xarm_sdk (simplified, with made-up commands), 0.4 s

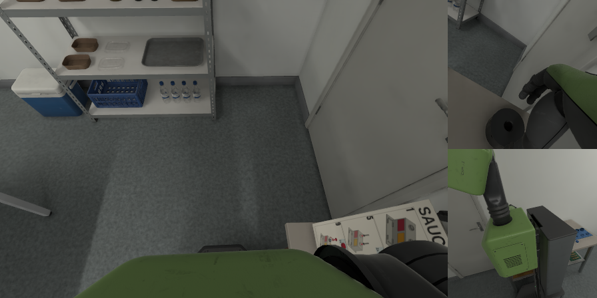R 185 -658 66, -1 1 -100, 100 -7 -1, 72, tips 15 3 124, 24 91 126, 7 91 125, -10 40 66. Base. Camera 117 -3 757, 50 -2 -87, -4 -100 0
arm.set_servo_cartesian([185.0, -657.8, 66.3, -179.3, -0.3, 85.8])
arm.set_gripper_position(640)
arm.move_thumb(15.1, 3.5, 124.4)
arm.move_index(23.6, 90.6, 125.5)
arm.move_middle(6.6, 90.8, 125.4)
arm.move_ring(-10.0, 40.3, 65.8)
base.move(0.0, 0.0, 0.0)

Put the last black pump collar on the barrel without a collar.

arm.set_servo_cartesian([185.0, -656.5, 49.9, -179.2, -0.5, 76.9])
arm.set_gripper_position(638)
arm.move_thumb(15.2, 3.4, 124.3)
arm.move_index(23.8, 90.9, 125.4)
arm.move_middle(6.6, 90.6, 125.4)
arm.move_ring(-10.0, 40.4, 65.5)
